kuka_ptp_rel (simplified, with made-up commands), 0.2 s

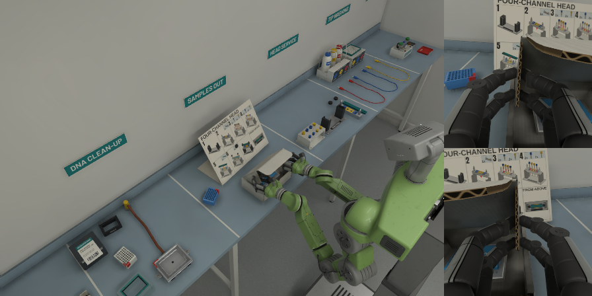R joints -17 -23 40 96 -16 -43 129, 627 -99 121, 98 2 -17, 1 -100 -4, 0, tips 18 -7 146, 18 8 147, -18 8 146, -18 -7 146. L joints -17 -21 36 100 -16 -44 129, 624 106 124, 99 0 -17, 1 -100 4, 0, tips 19 6 147, 18 -7 146, -18 -9 146, -18 5 145. Torso joints 675. Base. Camera -82 919 1429, 54 -46 -71, -68 -73 -5

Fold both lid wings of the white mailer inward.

R: PTP_REL {A1 0.37, A2 -0.23, A3 0.11, A4 0.06, A5 0.73, A6 0.40, A7 -2.01}
R: SET_thumb({thumb_x 0.0, thumb_y -4.0, thumb_z 1.0})
R: SET_index({index_x 0.0, index_y 6.1, index_z 1.0})
R: SET_middle({middle_x 0.0, middle_y 5.1, middle_z 1.1})
R: SET_ring({ring_x 0.0, ring_y -5.0, ring_z 1.1})
